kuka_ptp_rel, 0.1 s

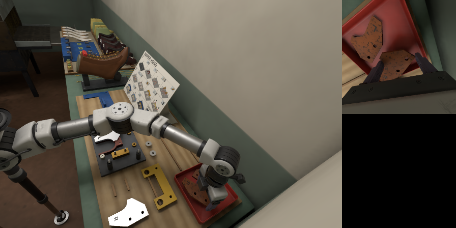R joints -2 100 92 57 80 93 -45, 829 -298 61, 1 0 -100, -18 -98 0, 85. Torso joints 571. Base. Camera 533 -443 649, 39 65 -65, 91 -40 15

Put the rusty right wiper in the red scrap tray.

PTP_REL {A1 -0.13, A2 -0.49, A3 0.27, A4 0.49, A5 0.27, A6 -0.60, A7 -0.30}
GRIP(75.4)
